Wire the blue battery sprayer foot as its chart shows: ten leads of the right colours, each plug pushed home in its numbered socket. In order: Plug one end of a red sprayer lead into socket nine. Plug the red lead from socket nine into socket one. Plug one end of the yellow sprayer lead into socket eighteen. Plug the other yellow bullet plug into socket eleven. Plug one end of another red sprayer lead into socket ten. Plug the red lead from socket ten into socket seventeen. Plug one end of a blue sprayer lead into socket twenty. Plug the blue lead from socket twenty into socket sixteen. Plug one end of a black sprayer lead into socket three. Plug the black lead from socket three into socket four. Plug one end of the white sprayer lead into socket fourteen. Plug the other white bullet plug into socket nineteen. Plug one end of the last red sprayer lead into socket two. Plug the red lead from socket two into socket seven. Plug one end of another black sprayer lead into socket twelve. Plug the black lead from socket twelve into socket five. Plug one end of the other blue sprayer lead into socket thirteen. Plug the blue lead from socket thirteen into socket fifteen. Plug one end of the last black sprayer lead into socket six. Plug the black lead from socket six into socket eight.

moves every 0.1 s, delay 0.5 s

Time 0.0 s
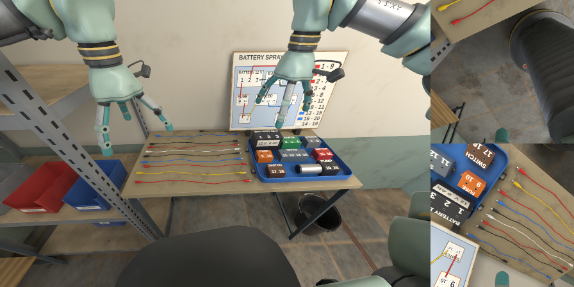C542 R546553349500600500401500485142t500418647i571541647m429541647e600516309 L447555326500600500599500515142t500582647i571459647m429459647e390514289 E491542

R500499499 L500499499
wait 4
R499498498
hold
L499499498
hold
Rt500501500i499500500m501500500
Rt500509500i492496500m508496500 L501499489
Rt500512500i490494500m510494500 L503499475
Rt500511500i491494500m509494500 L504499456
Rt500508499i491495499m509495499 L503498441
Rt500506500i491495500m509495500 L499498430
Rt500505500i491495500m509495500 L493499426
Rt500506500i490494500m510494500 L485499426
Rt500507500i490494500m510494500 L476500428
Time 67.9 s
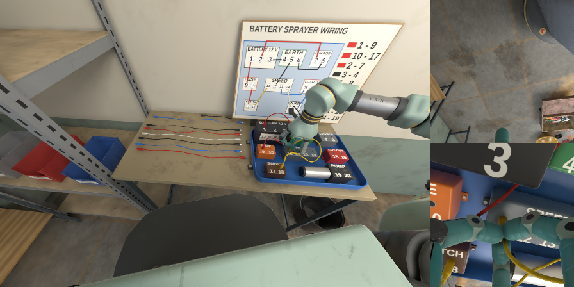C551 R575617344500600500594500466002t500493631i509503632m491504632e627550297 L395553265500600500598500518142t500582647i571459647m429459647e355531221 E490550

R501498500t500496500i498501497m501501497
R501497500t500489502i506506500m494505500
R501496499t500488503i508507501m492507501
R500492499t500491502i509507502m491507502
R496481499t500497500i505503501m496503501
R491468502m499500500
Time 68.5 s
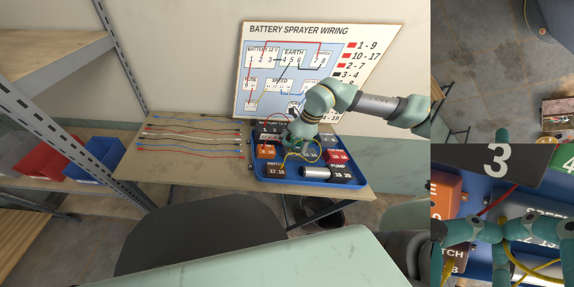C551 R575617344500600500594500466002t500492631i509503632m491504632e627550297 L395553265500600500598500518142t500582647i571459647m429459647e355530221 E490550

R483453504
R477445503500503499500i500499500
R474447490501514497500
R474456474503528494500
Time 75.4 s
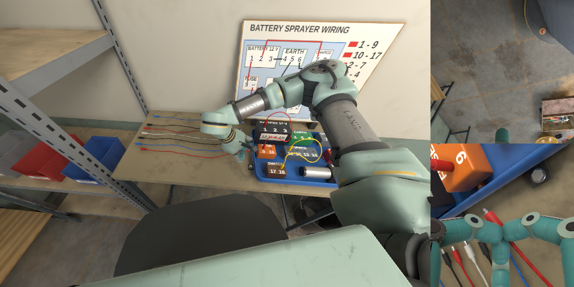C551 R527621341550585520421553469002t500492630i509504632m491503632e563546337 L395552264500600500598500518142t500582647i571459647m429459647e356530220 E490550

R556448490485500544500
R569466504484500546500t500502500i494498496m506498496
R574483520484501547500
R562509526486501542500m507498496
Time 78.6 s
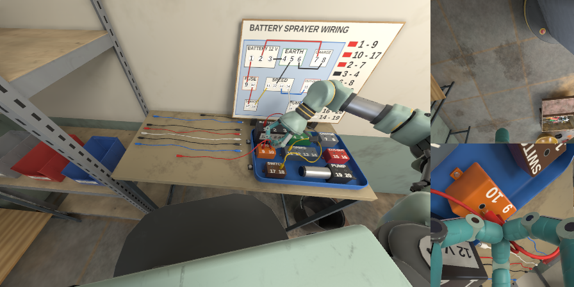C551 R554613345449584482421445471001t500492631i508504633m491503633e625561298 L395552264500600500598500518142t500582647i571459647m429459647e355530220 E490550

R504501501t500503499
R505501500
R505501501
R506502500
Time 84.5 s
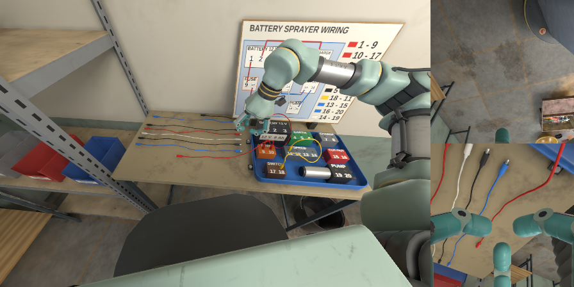C551 R523595346476597504497504400023t500481633i517510633m483510633e605544320 L395552264500600500598500518142t500582647i571459647m429459647e355530220 E490550

R434526495524453508500
R435526496525454508500
R439526496525457507500
R448526497520468505500
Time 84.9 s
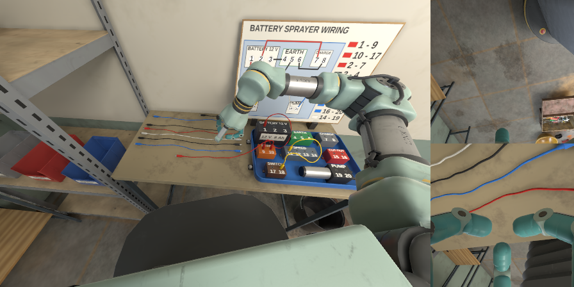C551 R501603345464593506548524416023t500481633i517510633m483510633e593551327 L395552264500600500598500518142t500582647i571459647m429459647e355530220 E490550

R460523497513480503500
R476517498507491502500
hold
R498503499501499501500
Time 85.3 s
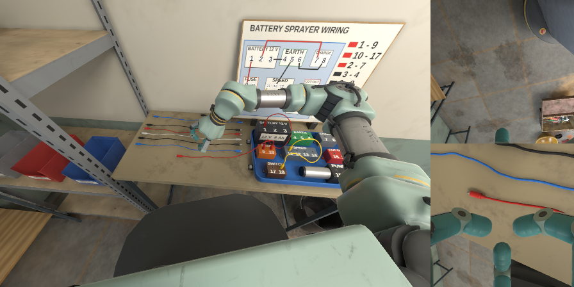C551 R480612344453588508579546458023t500481633i517510633m483510633e579558333 L395552264500600500598500518142t500582647i571459647m429459647e355530220 E490550

hold
hold
hold
R492509499500502500500e491505501
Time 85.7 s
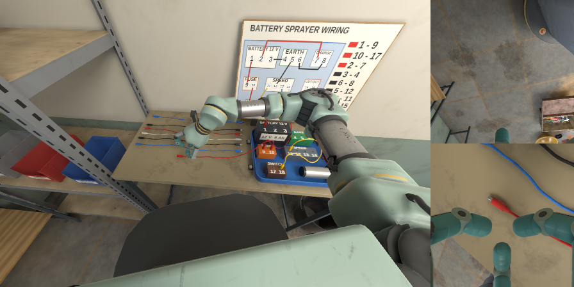C551 R467619343448585509584552485023t500481633i517510633m483510633e568563336 L395552264500600500598500518142t500582647i571459647m429459647e356530220 E490550

R485518499500503500500e482512501
R480525498500503500500e477516501
R482524499500503500500
R488520498
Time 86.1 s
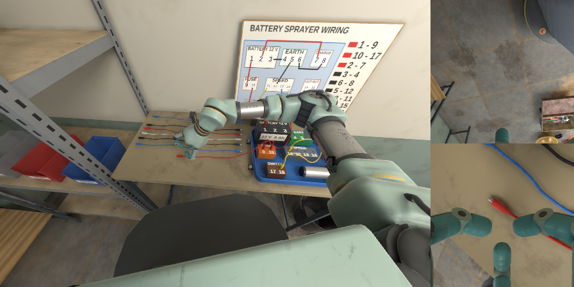C551 R466619343448585509584553485023t500481633i517510633m483510633e567564336 L395552264500600500598500517142t500582647i571459647m429459647e355530220 E490550

R493516499
R498514499
R499512499
R500508499
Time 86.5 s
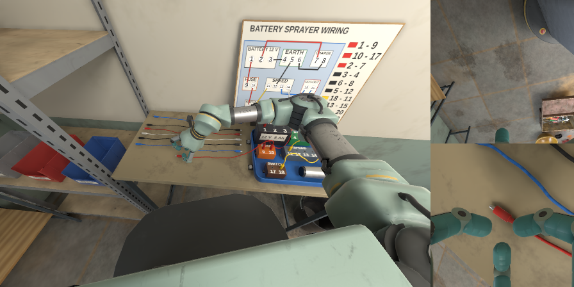C551 R462625343448585510583553483023t500481633i517510633m483510633e563567336 L395553264500600500598500518142t500582647i571459647m429459647e355530220 E490550

hold
hold
Rt500504500i497498500m504498500
Rt500505500i496498500
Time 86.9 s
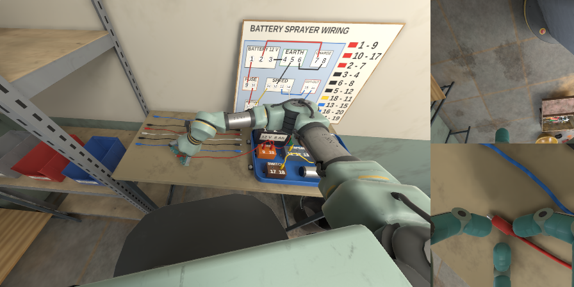C551 R459631343448585510583553482023t500481633i517510633m483510633e560571336 L395552264500600500598500518142t500582647i571459647m429459647e356530220 E490550

Rm504498500
Rt500504500i496498500m504498500
Rt500504500i496498500m504498500
Rt500504500i496498500m504498500
Rt500499500i496498500m504498500
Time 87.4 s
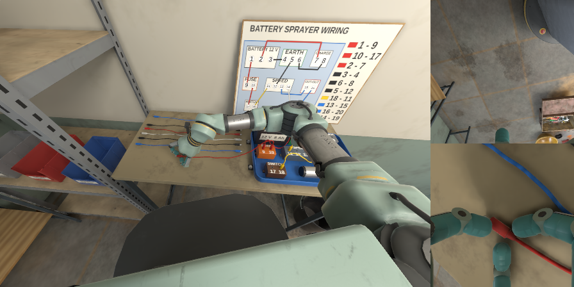C551 R459632343448585511583553482022t500481633i516509632m484509632e559572335 L395552264500600500598500518142t500582647i571459647m429459647e355530220 E490550

Rt500500499i499499499m501499499
Rt500502499i496498497m504498497
Rt500504498i495498496m504498496
hold
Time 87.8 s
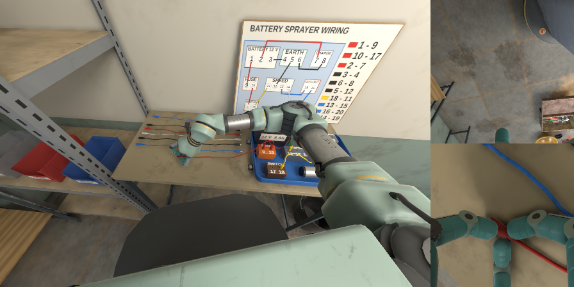C551 R459632343448585511583553482011t500487633i512507632m488506633e559573335 L395553264500600500598500518142t500582647i571459647m429459647e356530220 E490550

Rt500502499
hold
Rm505498496
Rt500500501i496499497m504499497
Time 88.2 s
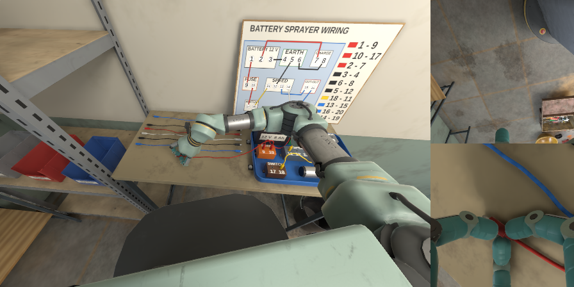C551 R459632343448585511583553482009t500487632i511506633m490505633e559573335 L395552264500600500598500518142t500582647i571459647m429459647e355530220 E490550

hold
hold
hold
hold
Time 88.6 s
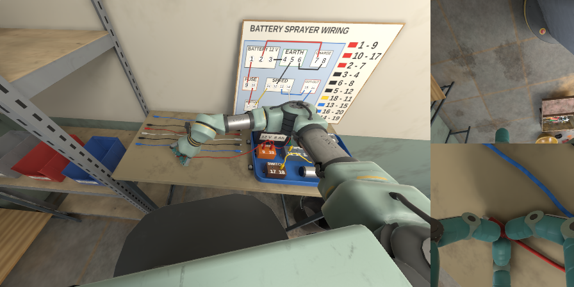C551 R459632343448585511583553482007t500489631i511506633m490505633e559573335 L395552264500600500598500518142t500582647i571459647m429459647e356530220 E490550

R501495499i495498497m505498497
R501489499
R502481499
R504476499t500503498i496498497m504498497
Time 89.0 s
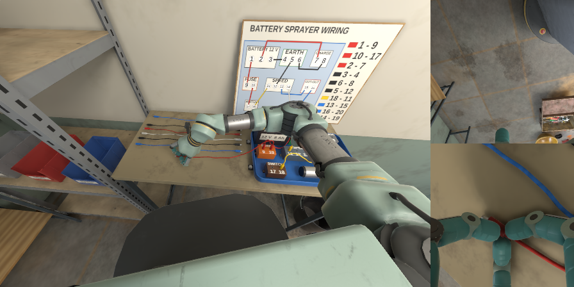C551 R459632343448585511583553482007t500489631i511506632m490505632e559573335 L395552264500600500598500518142t500582647i571459647m429459647e355530220 E490550

R505472498t500504498i495498497m505498497
R506472498
R505479498
hold
hold
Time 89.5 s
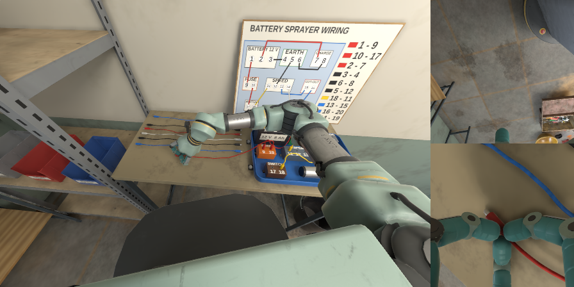C551 R459630343448585511583553482005t500489632i509505631m491505631e560571335 L395553264500600500598500518142t500582647i571459647m429459647e356530220 E490550

hold
hold
hold
hold
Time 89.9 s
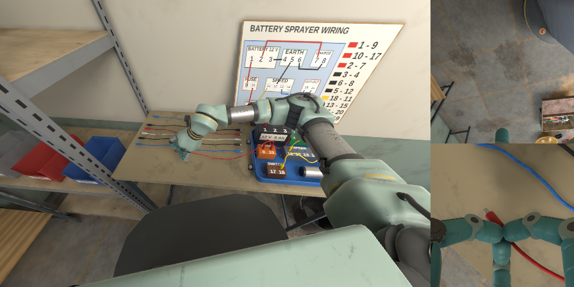C551 R460622343448585511583553482002t500492630i509504631m492504631e561566336 L395552264500600500598500518142t500582647i571459647m429459647e356530220 E490550

R502498499
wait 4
R508485498500500498500
R516469497499501495500
R527449495497501492500
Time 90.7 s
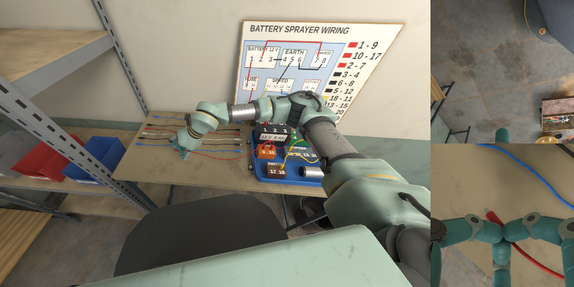C551 R461621342448585511583553482002t500492630i509504631m492504631e562565336 L395552264500600500598500518142t500582647i571459647m429459647e356530220 E490550

R536438492496501489500
R545431491495501487500i495498497m505498497
R551429489495501486500t500502500m506497497
R557430488495501485500
R561432487495501485500t500502499i494498497
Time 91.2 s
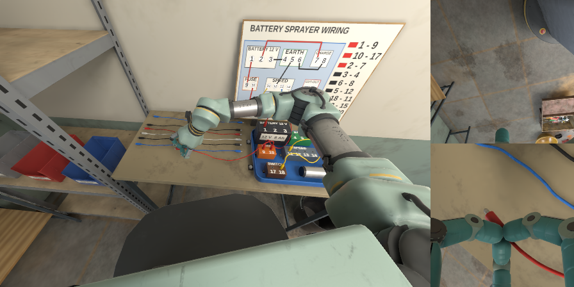C551 R463618342450586511584551482002t500492630i509504631m492504631e562563336 L395553264500600500598500518142t500582647i571459647m429459647e356530220 E490550

R565435487494501485500t500502499m506497496
R567438487494502485500i494497496
R570442487494502485500
R573446486495502484500
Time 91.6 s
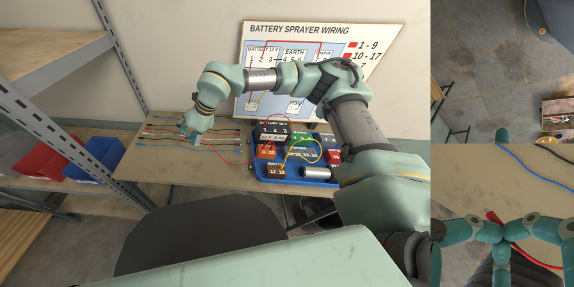C551 R477596340463592507590538478002t500492631i509504631m492504632e568545336 L395552264500600500598500518142t500582647i571459647m429459647e356530220 E490550

R576450486495501484500
R579454485495501484500
R581459485495502485500
R583465484495502485500
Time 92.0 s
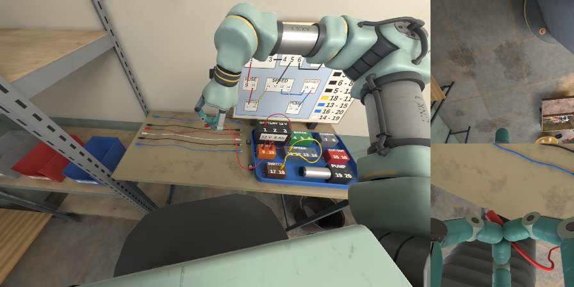C551 R497576336478597502594522475002t500492631i509504632m492504632e579527330 L395552264500600500598500518142t500582647i571459647m429459647e355530220 E490550

R585473484495502485500
R587482483495502484500
R586497483495502484500
R582515483495502484500
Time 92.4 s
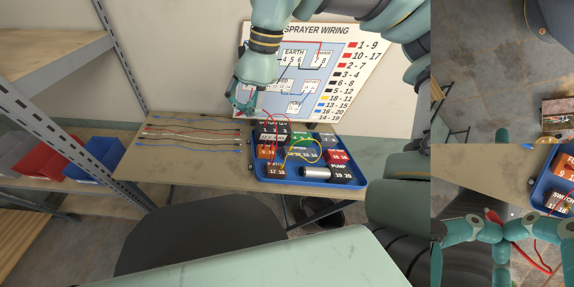C551 R521561332494600498596505473002t500492631i509504632m492504632e591514319 L395553264500600500598500518142t500582647i571459647m429459647e355530220 E490550

R566540485495501484500
R546562488496501484500
R520578492496501484500
R499585495496501484500
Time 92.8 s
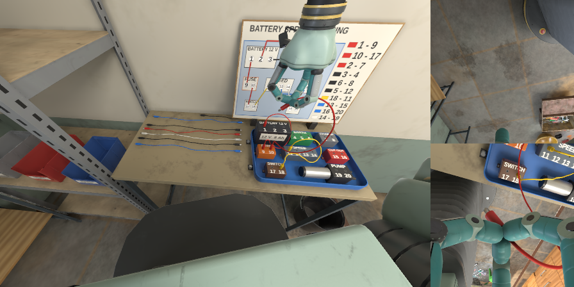C551 R547553327509599493595489471002t500492631i509504632m492504632e604508306 L395552264500600500598500518142t500582647i571459647m429459647e355531220 E490550

R481586498496501485500
R470584499497501485500
R466578500498501488500
R466570500498501491500
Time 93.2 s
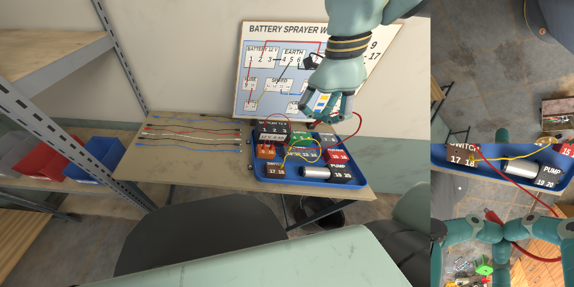C551 R566562323523597489592474470002t500492631i509504632m492504632e614511298 L395552265500600500598500518142t500582647i571459647m429459647e355531221 E490550

R475558500499501495500
R485545499
R494529498
hold
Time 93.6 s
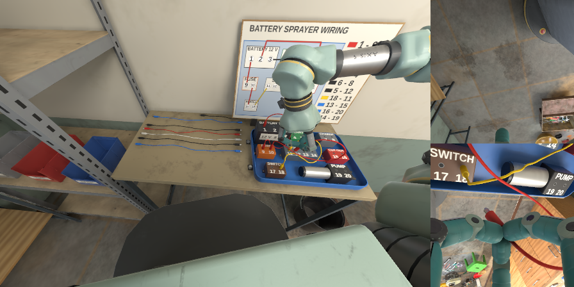C551 R563592322542589483585455471002t500492631i509504632m492504632e607522312 L395552265500600500598500518142t500582647i571459647m429459647e355530220 E490550

R500505499
hold
hold
hold
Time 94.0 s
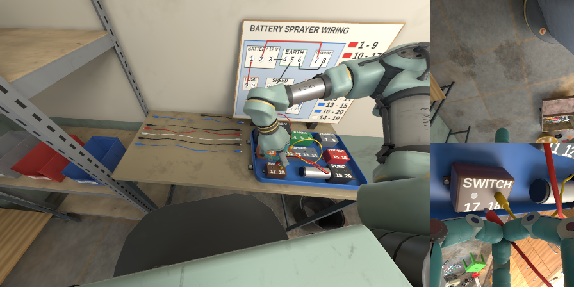C551 R555610322548586482581449471002t500492631i509504632m492504632e593534325 L395553264500600500598500518142t500582647i571459647m429459647e355530220 E490550

hold
R501501499500500501500t500503498i493497495m507497495
R502504499500500502500
R501505499
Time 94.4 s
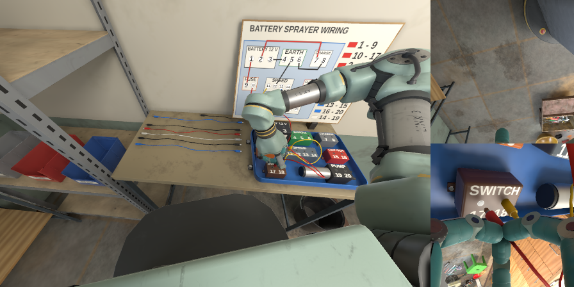C551 R555613322547586482581450470002t500492631i509504632m492504632e592537326 L395552264500600500598500518142t500582647i571459647m429459647e355530220 E490550

R501505499500500502500
R501504499
R501504499
R501504499
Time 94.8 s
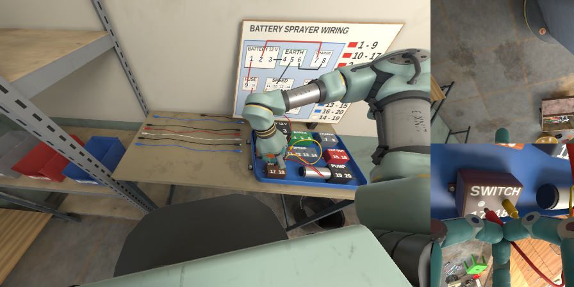C551 R555613322547587482581450471001t500492631i509504632m492504632e593537326 L395553264500600500598500518142t500582647i571459647m429459647e355530220 E490550

hold
R500502500
R499502501
R498502501
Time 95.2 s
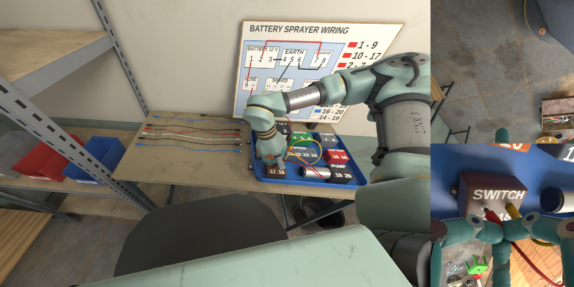C551 R555615322545587482582451471001t500492630i509504632m492504632e593539326 L395552264500600500598500518142t500582647i571459647m429459647e355530220 E490550

R498502501
R497501501
R497501501
R497502501
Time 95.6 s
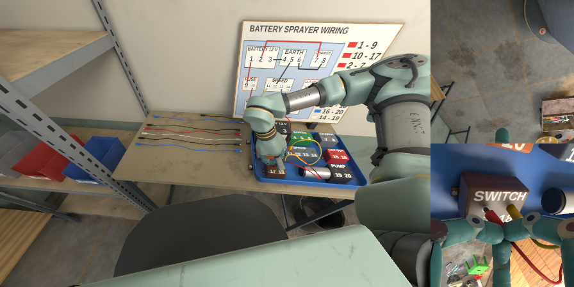C551 R555616323545587482582451470001t500493630i509504632m492504632e594539326 L395552264500600500598500518142t500582647i571459647m429459647e355530220 E490550

R497502501501500501500
R499502500502500505500
R500502500504500510500
R502502499506500515500
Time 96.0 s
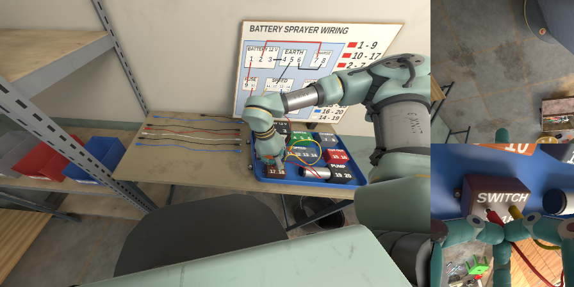C551 R554616323545587482582451470001t500493630i509505632m492504632e593539327 L395553264500600500598500518142t500582647i571459647m429459647e355530220 E490550

R503502498508500518500
R504502498509500521500
R504502498509500523500
R504502499509500525500
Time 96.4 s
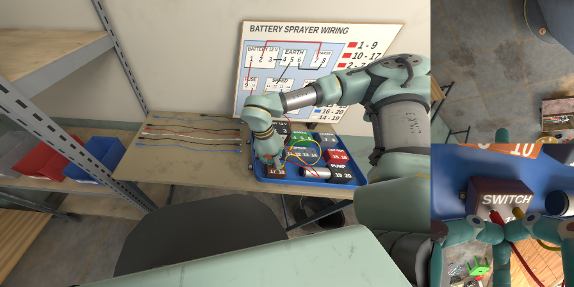C551 R553616323543588483583453470001t500493630i509504631m492504632e592539327 L395553264500600500598500518142t500582647i571459647m429459647e355530220 E490550

R503502500509500525500
R503502499507500519500
R502502499
hold
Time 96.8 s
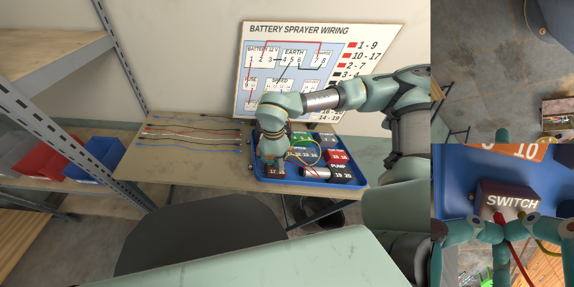C551 R552616324526596490590472467001t500493630i509504631m492504632e603542321 L395552264500600500598500518142t500582647i571459647m429459647e355530220 E490550

hold
hold
hold
Rt500504497i491496494m510496494
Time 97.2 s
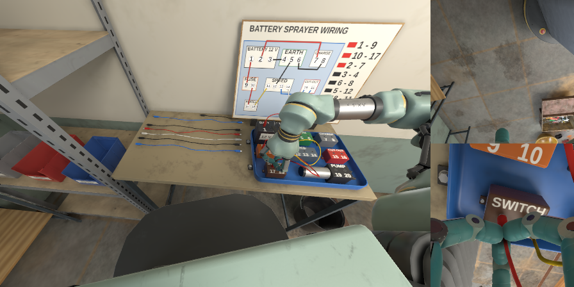C551 R552616324504600498594496466002t500492630i509504631m492504631e618546309 L395552265500600500598500518142t500582647i571459647m429459647e355531221 E490550

R500503498t500508495i486493490m515493490
R501505498t500510493i483492487m517491487
R501506498m517491486
R501508498
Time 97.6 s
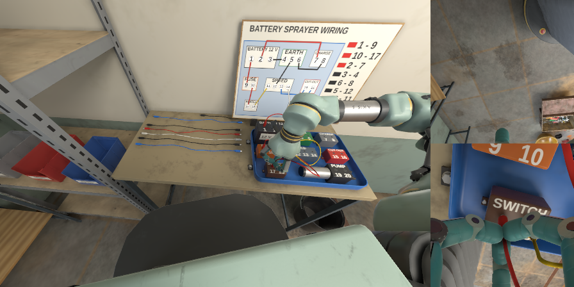C551 R552616324500600500594500466002t500492631i509504631m492504631e620547306 L395553265500600500598500518142t500582647i571459647m429459647e355530221 E490550

R502509498
R502510499
R502508499
hold
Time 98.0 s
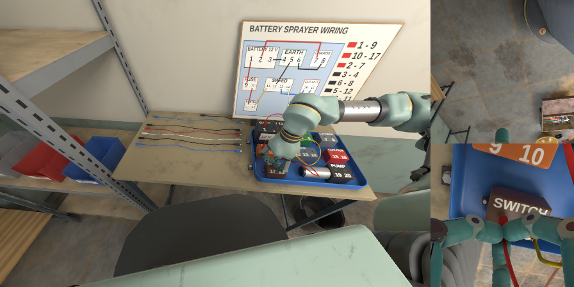C551 R552616324500600500594500466002t500492631i509504631m492504631e620547307 L395552265500600500598500518142t500582647i571459647m429459647e355530221 E490550

hold
hold
R502503499
R501499499t500505496i488495492m512495491
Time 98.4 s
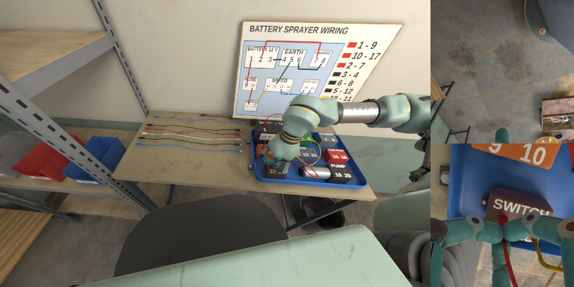C551 R552617324500600500594500466002t500492630i509504631m492504631e620548307 L395553265500600500598500518142t500582647i571459647m429459647e355530221 E490550

R501498499t500496500i499501498m501501498
R501497500t500489502i507505501m493505501
R501496500t500488503i508507502m491507501
R500492499t500491502i509506502m491507502
R496481500t500497501i504503501m496503501
R491468502
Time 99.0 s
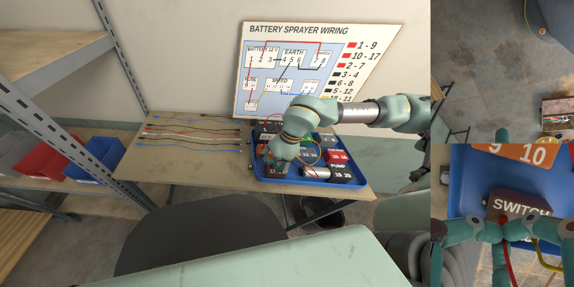C551 R553617324500600500594500466002t500492631i509504631m492504631e620548307 L395553265500600500598500518142t500582647i571459647m429459647e355530221 E490550

R483457505e484474513
R478452508500501500500
R478455509500508498500
R481461509501518496500
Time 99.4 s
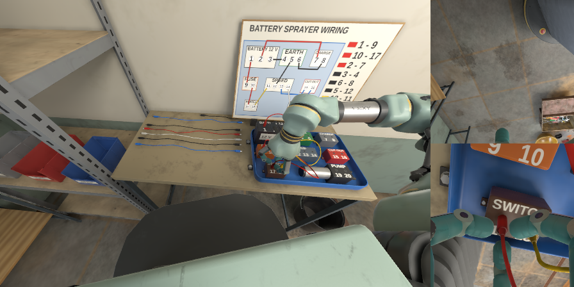C551 R552617324500600500594500466020t500481633i515509632m484509632e620547306 L395552264500600500598500518142t500582647i571459647m429459647e355530220 E490550

R481472511502532493500
R479482514503542492500
R476491516504548491500
R474497518506551490500
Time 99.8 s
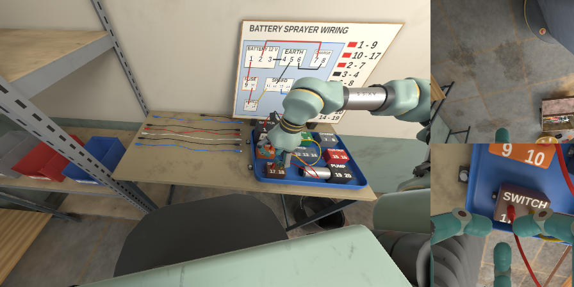C551 R548606325500600500594500466023t500481633i517510632m483510633e616541309 L395552264500600500598500518142t500582647i571459647m429459647e355530220 E490550

R474502518507551490500
R474506517509552490500
R474508517511551490500
R475510517512551490500
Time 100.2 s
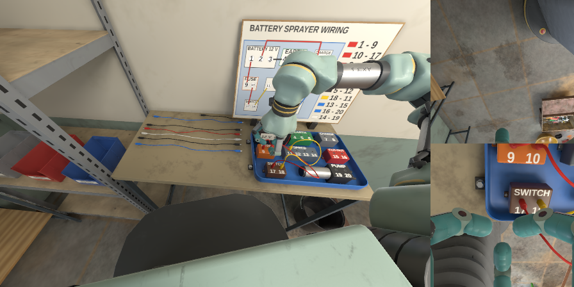C551 R542595329506600500581496442023t500481633i517510632m483510633e608534315 L395552264500600500598500518142t500582647i571459647m429459647e355530220 E490550

R475511517514550490500
R476513516515550491500
R476513516517550491500
R477514516518549491500
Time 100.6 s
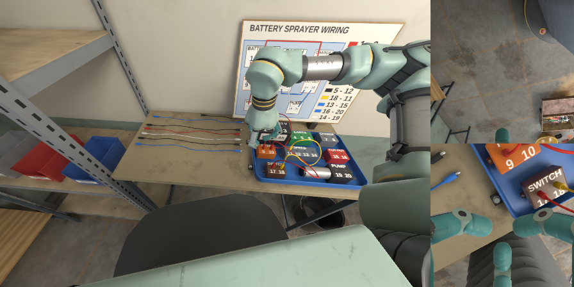C551 R534595335517599501538494408023t500481633i517510632m483510633e594533324 L395552264500600500598500518142t500582647i571459647m429459647e355530220 E490550

R477514516519549491500
R478516515520548491500
R480519514522547491500
R482522512524547491500e459513506
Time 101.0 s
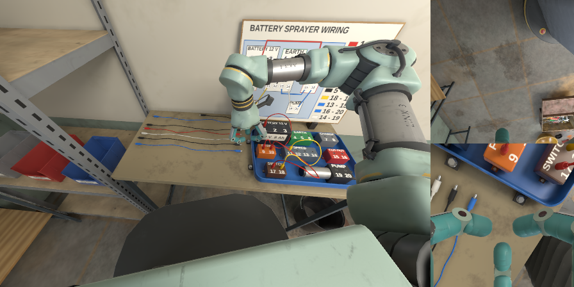C551 R526599340528596501484506401023t500481633i517510632m483510633e579535331 L395552264500600500598500518142t500582647i571459647m429459647e355530220 E490550

R487525509525546491500e461511504
R491528506525544491500e464514503
R495530503520533494500
R498529501513521496500
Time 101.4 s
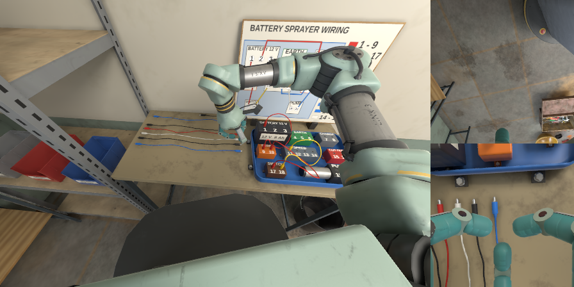C551 R519603346539592502438528426023t500481633i517510632m483510633e566539336 L395552264500600500598500518142t500582647i571459647m429459647e355530220 E490550

R500521500
hold
hold
hold
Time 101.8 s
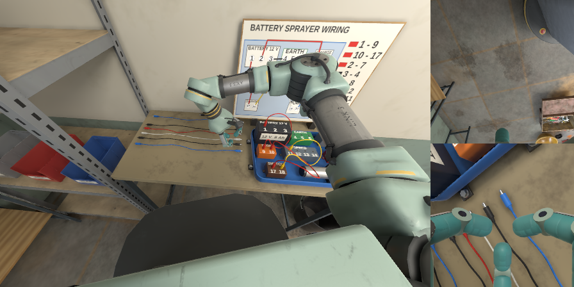C551 R514611349549587502416548474023t500481633i517510632m483510633e553543337 L395552264500600500598500518142t500582647i571459647m429459647e356530220 E490550

hold
R510509500
R519518501
R525525501500499500500
